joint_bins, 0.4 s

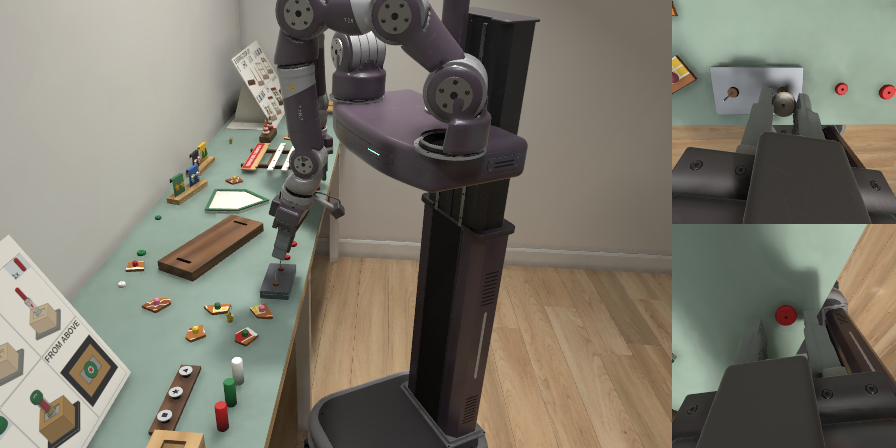R joints 89 31 62 93 1 -6 -1, 66 -437 40, 0 0 -100, -100 -1 0, 39. L joints -39 42 37 109 0 -24 -1, 318 -18 72, 22 -17 -96, -63 -78 0, 24. Torso joints 840. Base. Camera 655 983 678, -37 -81 -46, -91 42 1

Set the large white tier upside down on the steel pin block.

128 128 128 128 128 128 128 107 128 130 129 126 128 127 128 2 128 128 128 128
